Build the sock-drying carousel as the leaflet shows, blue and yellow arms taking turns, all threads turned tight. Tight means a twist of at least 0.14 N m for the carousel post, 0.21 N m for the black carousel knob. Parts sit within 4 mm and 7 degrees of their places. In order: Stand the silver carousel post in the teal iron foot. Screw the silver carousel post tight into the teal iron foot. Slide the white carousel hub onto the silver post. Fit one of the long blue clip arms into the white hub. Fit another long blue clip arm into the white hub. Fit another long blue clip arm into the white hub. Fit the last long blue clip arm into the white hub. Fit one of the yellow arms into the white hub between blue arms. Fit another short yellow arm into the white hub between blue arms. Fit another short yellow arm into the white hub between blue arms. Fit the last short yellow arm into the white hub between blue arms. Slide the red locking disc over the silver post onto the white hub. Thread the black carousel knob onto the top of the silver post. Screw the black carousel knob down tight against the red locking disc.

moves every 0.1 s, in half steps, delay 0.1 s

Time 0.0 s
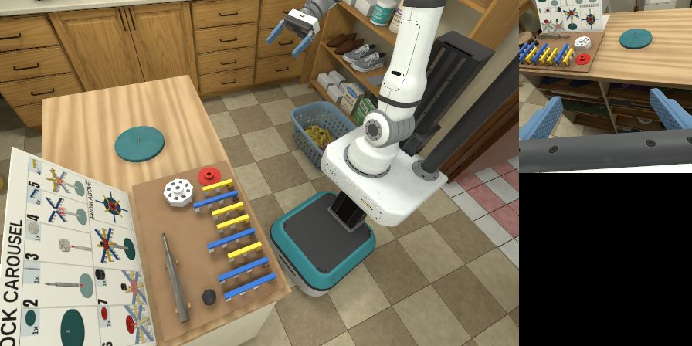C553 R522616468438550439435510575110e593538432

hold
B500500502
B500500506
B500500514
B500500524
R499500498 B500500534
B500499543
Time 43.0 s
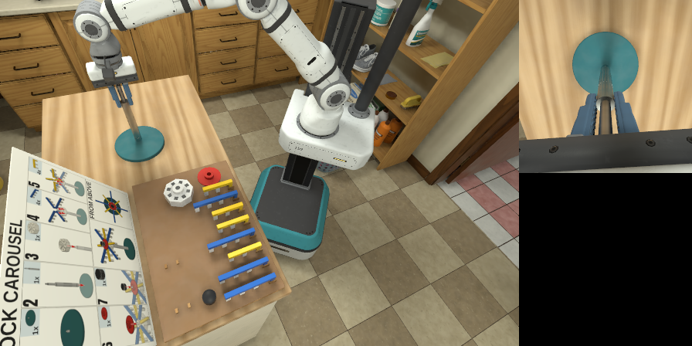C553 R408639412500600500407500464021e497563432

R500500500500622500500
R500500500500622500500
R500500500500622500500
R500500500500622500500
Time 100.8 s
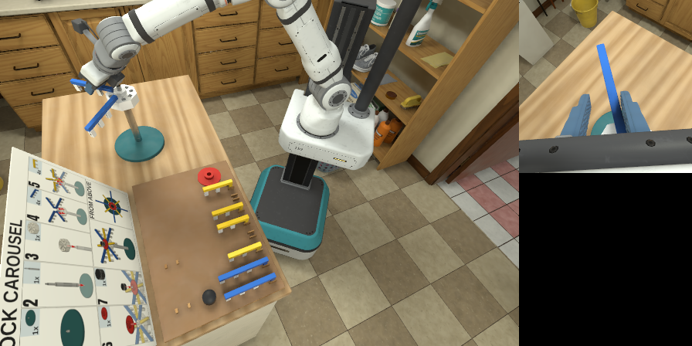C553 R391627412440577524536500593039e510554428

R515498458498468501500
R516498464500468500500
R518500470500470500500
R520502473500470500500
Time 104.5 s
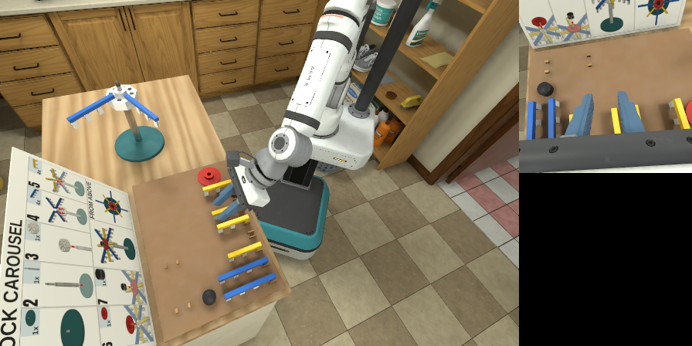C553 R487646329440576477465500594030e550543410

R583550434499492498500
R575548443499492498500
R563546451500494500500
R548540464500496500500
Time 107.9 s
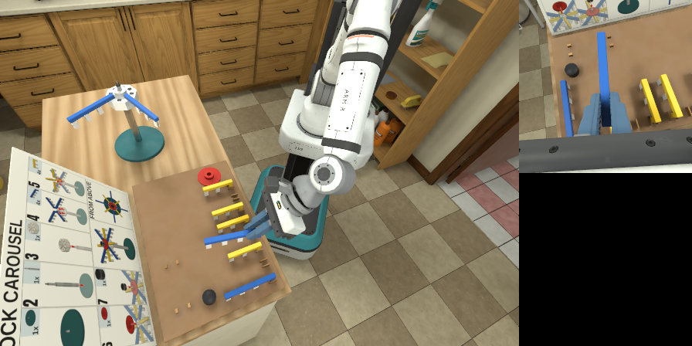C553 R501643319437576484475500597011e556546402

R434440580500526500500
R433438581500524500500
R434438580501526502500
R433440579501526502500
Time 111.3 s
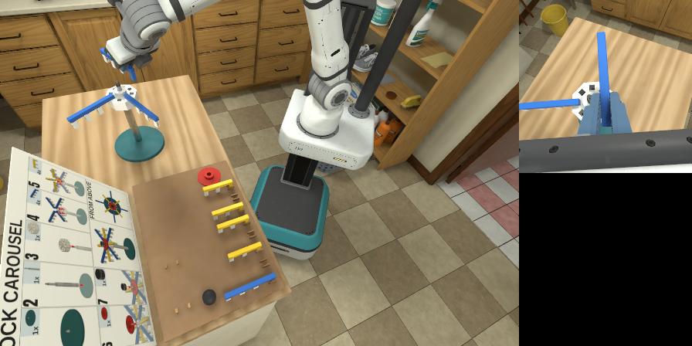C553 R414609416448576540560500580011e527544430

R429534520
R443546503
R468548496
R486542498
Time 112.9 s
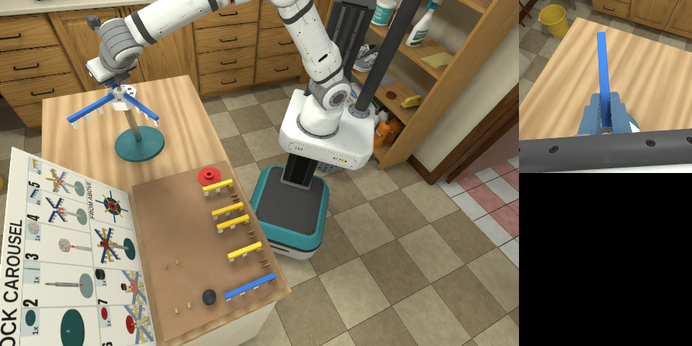C553 R397626420448575540561500579011e511553427

hold
R500500500
hold
hold
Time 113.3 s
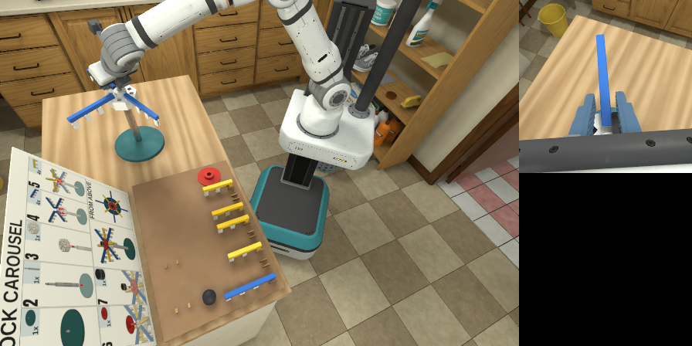C553 R397628420448575540561500579026e510554427

hold
hold
R488492494500488500500
R478486486500476500500
R472488478498470501500
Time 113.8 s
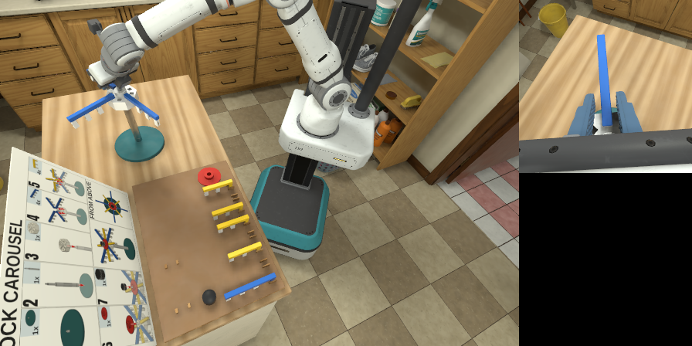C553 R397628419447575539559499581026e511554427

R475496471498468501507
R476500463500468500500
R482500457500468500513
R494500453500470500500
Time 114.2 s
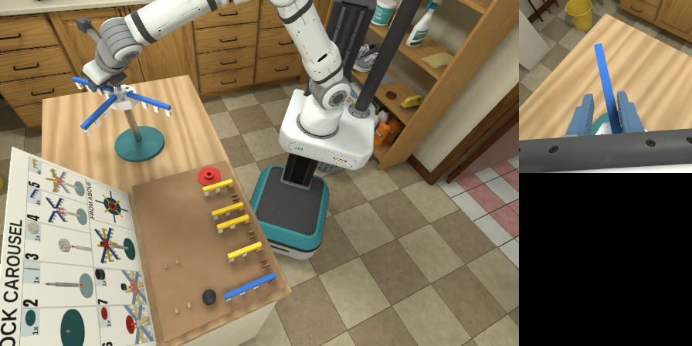C553 R392626414440575527540500591033e510553428

R507498454500470500500
R515498458500468500500
R518500466500468500500
R519502472500468500500
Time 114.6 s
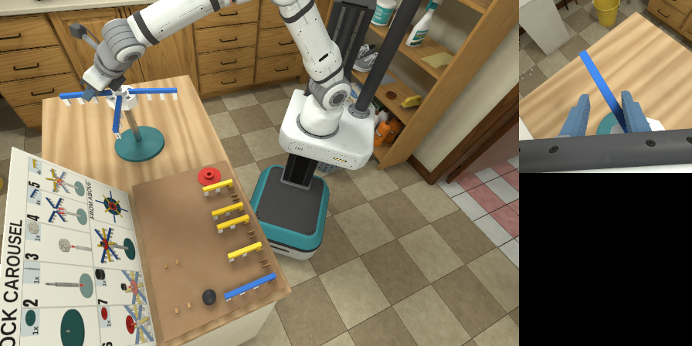C553 R392626405436575513520500598039e512552428

R520500473500470500500
R521500478500470500500
R519500482500470500500
R512498489498480501500
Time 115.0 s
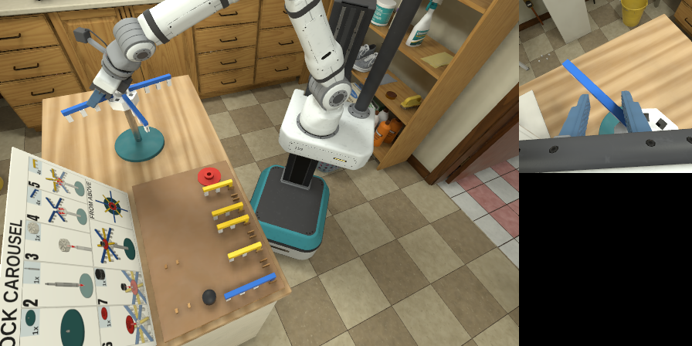C553 R396626399434575500499499600039e516549429

hold
hold
hold
hold
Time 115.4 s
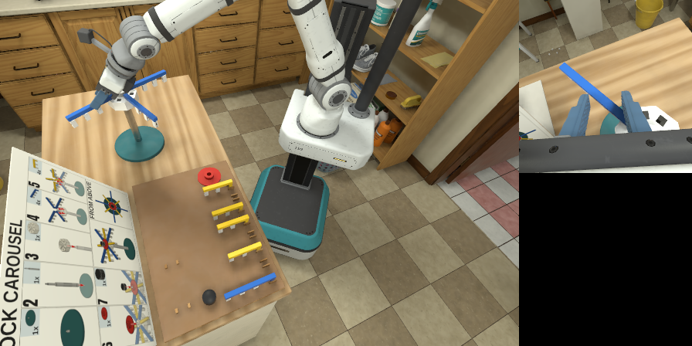C553 R397626398434575493490500600039e518548431

R500474500
R505448497502498499491
R527436479502496499500
R552448459499494498500
R574468438499494498500
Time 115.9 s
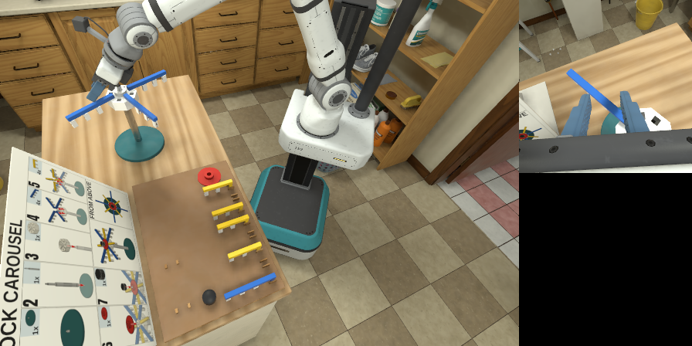C553 R399618397435575493489500599031e521546431

R586486430500494500500
R589498425500494500500
R590502422500492500500
R591506424500492500500
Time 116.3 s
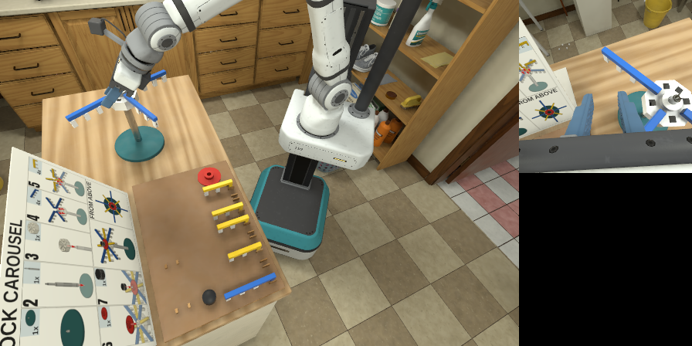C553 R415614384435575490485500599030e532542430

R591510424500492500500
R589520425499494498500
R588528426499494498500
R586536428500492497500
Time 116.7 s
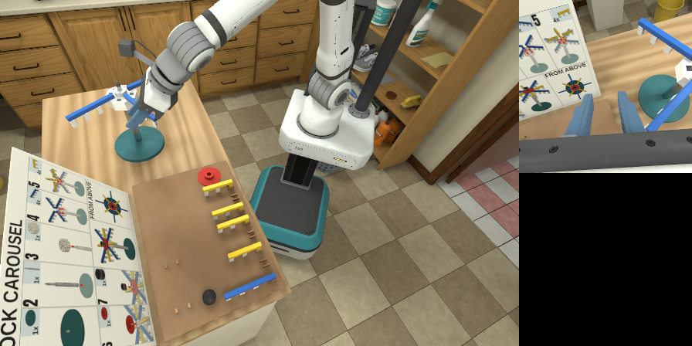C553 R433616369435575487480500598030e541539429

R584540429502492499500
R583544430500492500500
R583548430499492498500
R583546430499492498500
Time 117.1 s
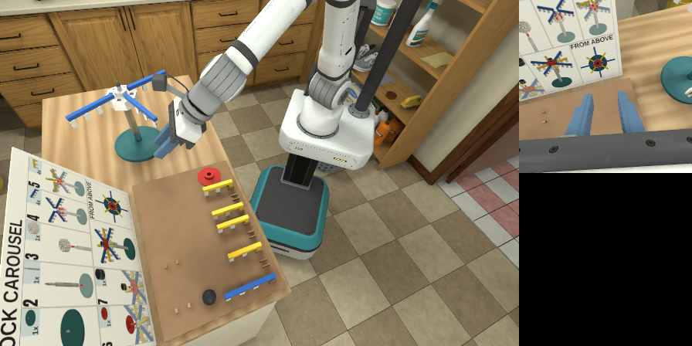C553 R450624354436575484475499597030e545539425

R584546429499494498500
R584546429500494500500
R584546429500492500500
R583546430499492498500
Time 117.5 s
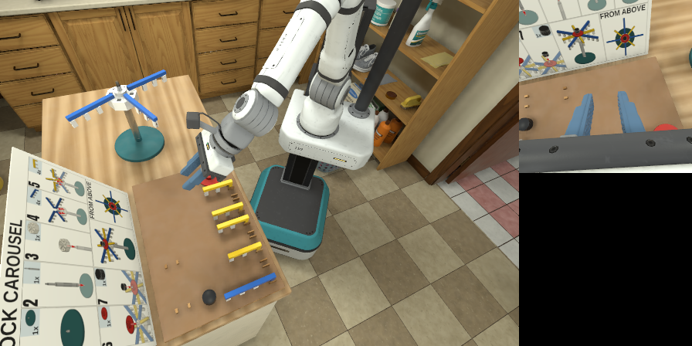C553 R467633340437576481471500596030e547541418

R584546432499492498500
R583546430499492498500
R584546429500492500500
R583546430500492500500
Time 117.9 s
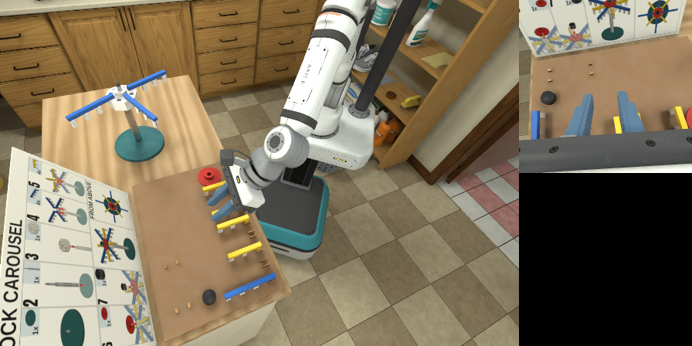C553 R484642326439576478466500594030e550544409

R586544430500494500500
R584544432499494498500
R582544433499492498500
R572544440499492498500
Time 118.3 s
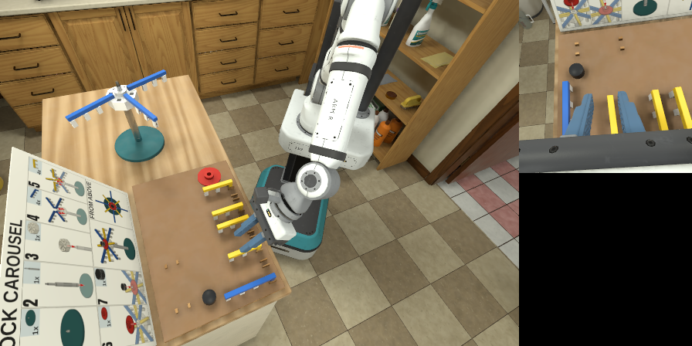C553 R500651313439576475462500592030e554549398

R561542448500494500500
R544538462500496500500
R530532474
R516520489
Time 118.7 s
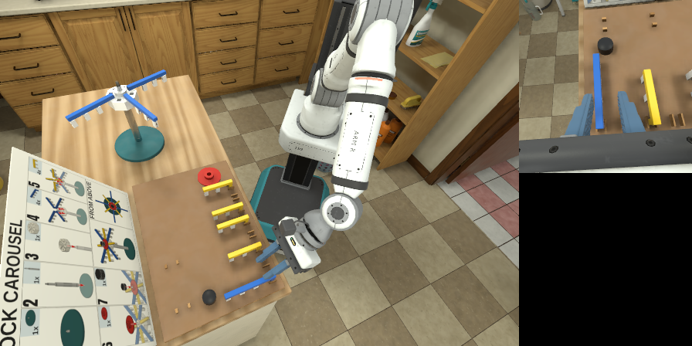C553 R513660302441576473458500591030e558555388

R507508495
R502502499
hold
hold
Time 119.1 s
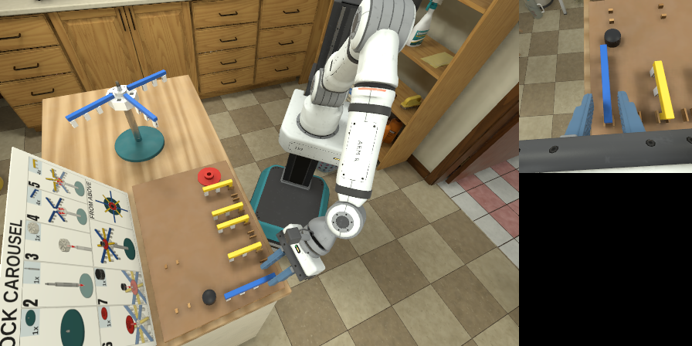C553 R515663300441576472458500591030e559556385

hold
R494520499
R490540497
R490550497
R496538498
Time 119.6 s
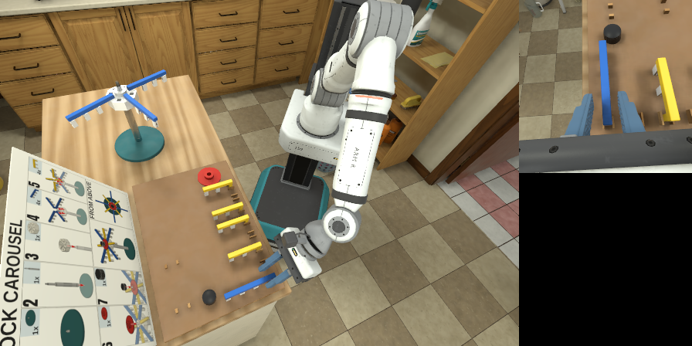C553 R514668300441576473458500591030e558558383

R500520500
hold
hold
R501500502500500500470
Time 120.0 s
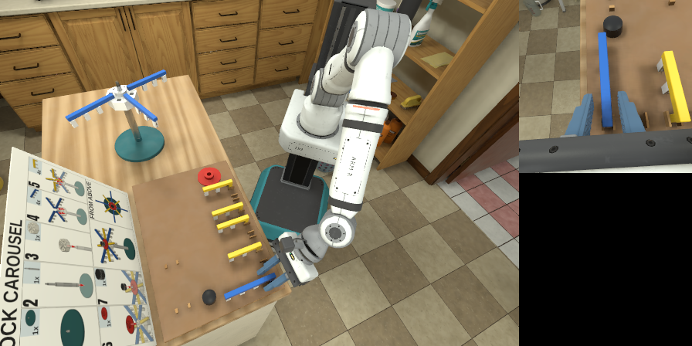C553 R514672299441576472458500591030e557561380

hold
hold
hold
hold
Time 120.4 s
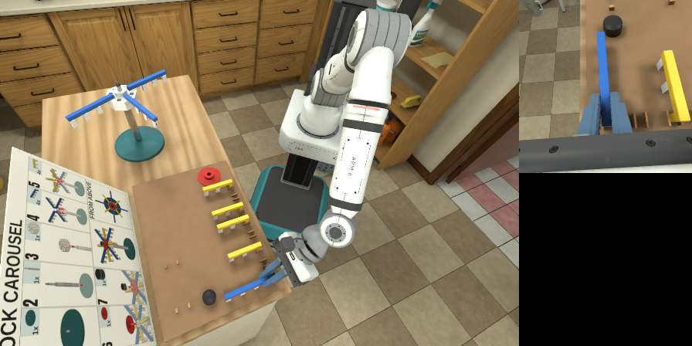C553 R514672300441576472458500591011e557561380

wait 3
R500476500
R498450501500502500500
R498418504500506500500
R492406510500512500500
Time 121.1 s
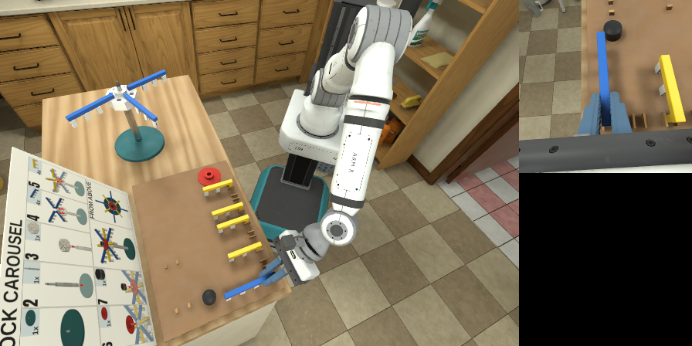C553 R514667300441576473458500591011e558559383

R478402528500518500500
R463410548500522500500
R447424567500524500500
R439438577500524500500
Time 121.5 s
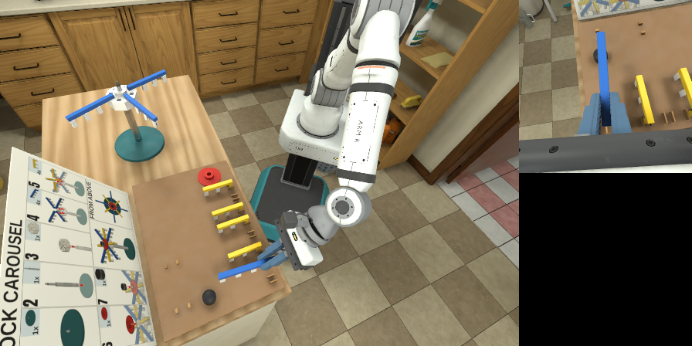C553 R510649304438576479468500595011e558551392

R434446580501524502500
R434446583501524502500
R435446582500524500500
R434446583500524500500
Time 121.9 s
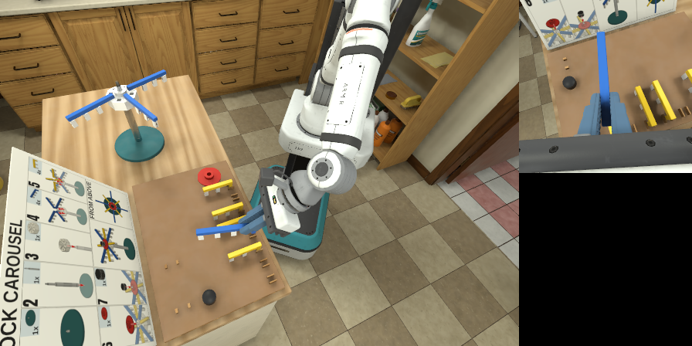C553 R497637320436576489484500599011e555545404

R434448580501524502500
R434448580501522502500
R435448582501522502500
R434446583500524500500
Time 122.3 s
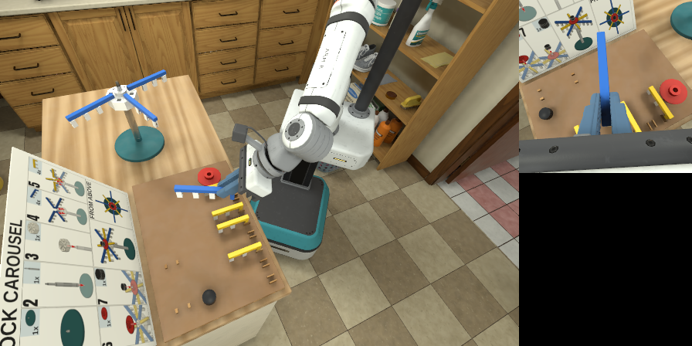C553 R484627336435576500500500600011e553541414

R435446582501524502500
R435448582501524502500
R435452585501524502500
R433460586500524500500
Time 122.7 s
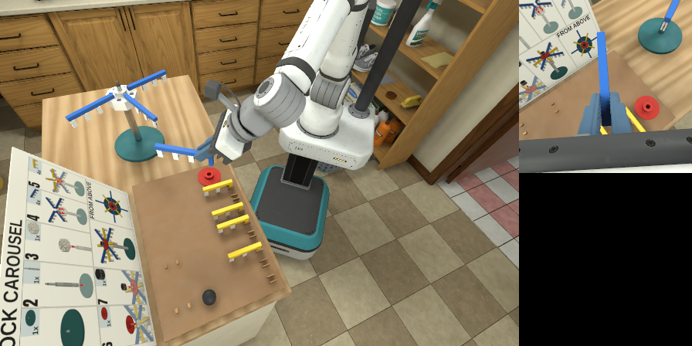C553 R471616352435575510516500599011e552539422

R432468587500522500500
R430474588501522502500
R429482591501524502500
R428490589501524502500
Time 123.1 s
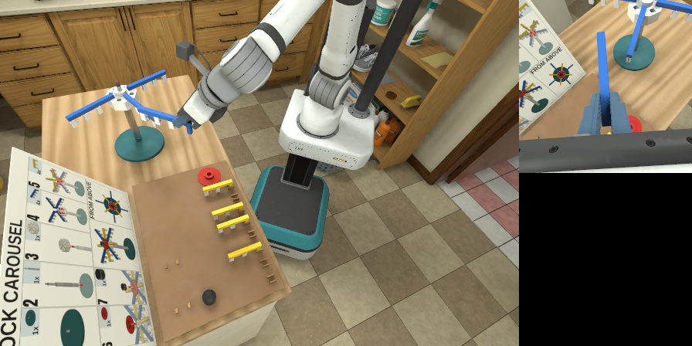C553 R457609370438576520531500595011e550538427

R428496589501524502500
R428498589501522502500
R429498591501522502500
R430498588501522502500
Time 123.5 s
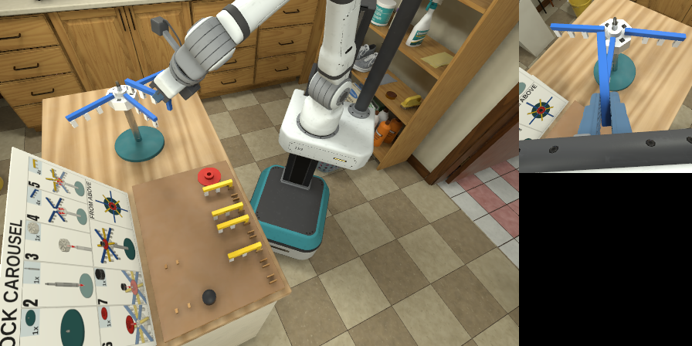C553 R443608388441575530546500589011e545538429

R439500580500520500500
R448500568500518500500
R459500553501512502500
R470498538501508502500
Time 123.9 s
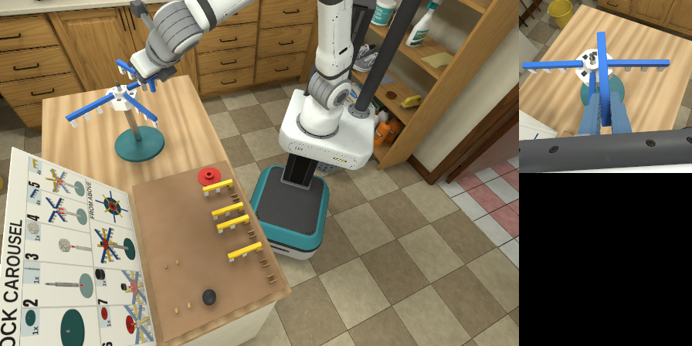C553 R430608404446575538558500582011e538540430

R483500521
R491498509
R497500502
hold
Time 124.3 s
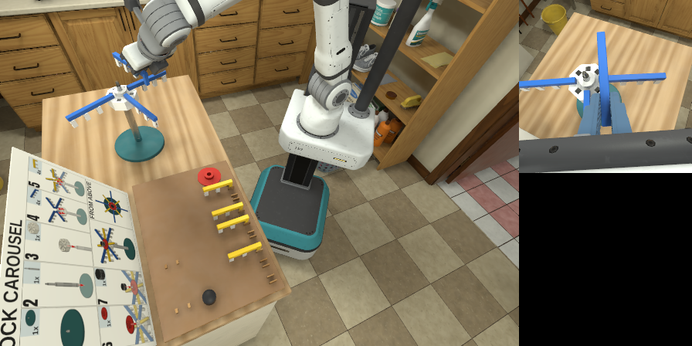C553 R426608409447575540561500579011e535541430

hold
hold
R479502512
R456504524
R430508537500502500500
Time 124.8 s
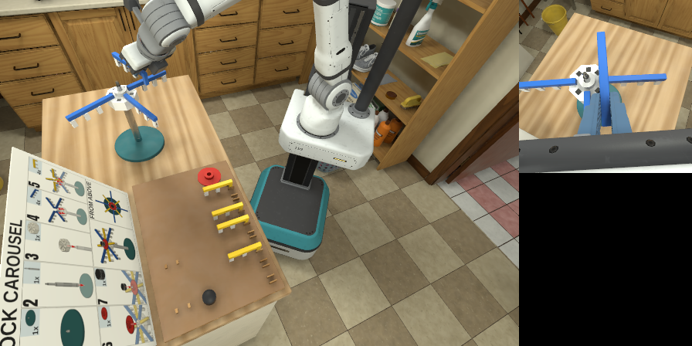C553 R425608410447575540561500579011e535541430

R421508543
R415514542500502500500
R416520537501502502500
R429534520
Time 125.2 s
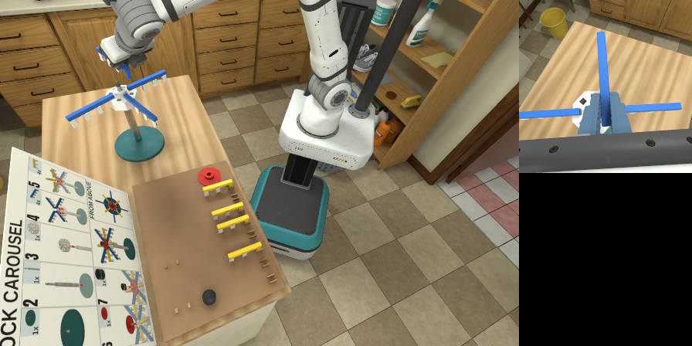C553 R410610418448575541562500579011e524545430

R445544505501502502500
R469546497
R486542498
R497532500500500500500
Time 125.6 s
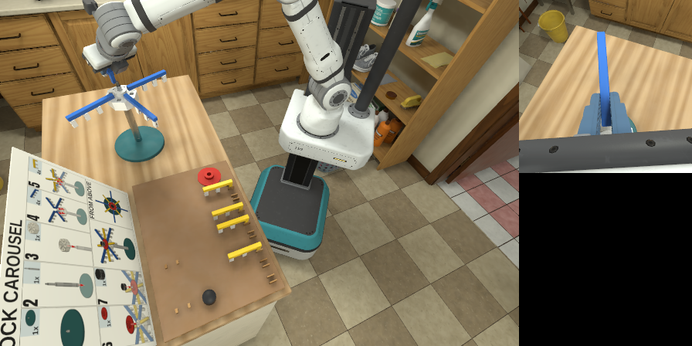C553 R398618420448575542563500578011e513552427

R500524500
R500514500
hold
hold
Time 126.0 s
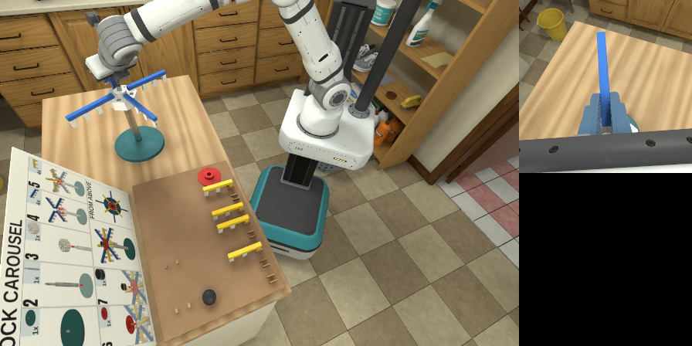C553 R398624420449575542563500578011e512553427

hold
R500500500
R500506500
R500514500
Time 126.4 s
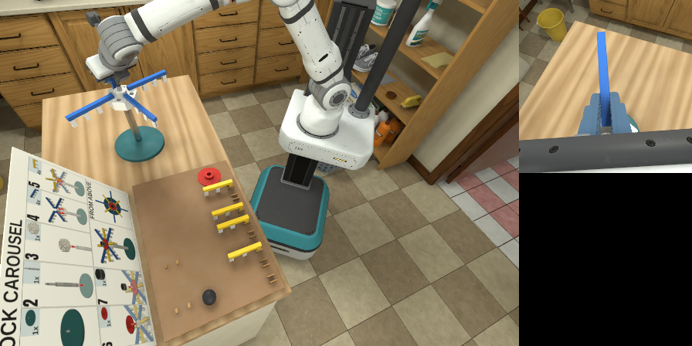C553 R398623420448575542563500578011e512553427

R500522500
R500522500
R500518500500500500515
hold
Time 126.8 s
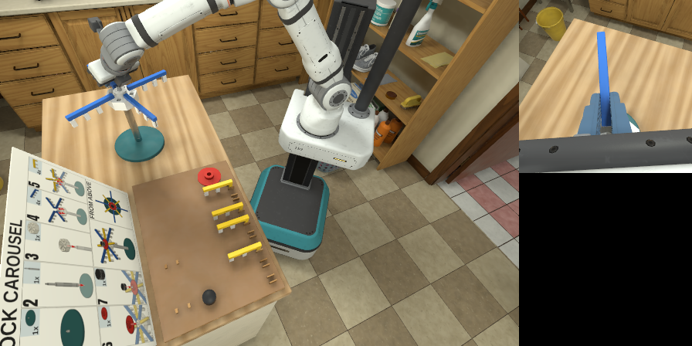C553 R398627420448575542563500578011e511554427

hold
hold
hold
hold
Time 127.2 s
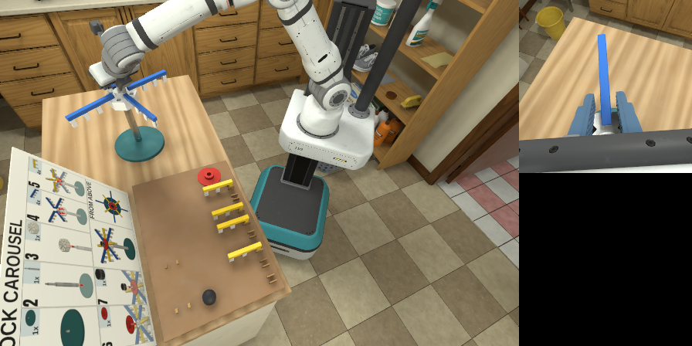C553 R398628420448575542563500578026e510554426

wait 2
R485492496500498500500
R469486490500498500510
R462490478500496500500
R467496467500496500513
R481498462500494500500
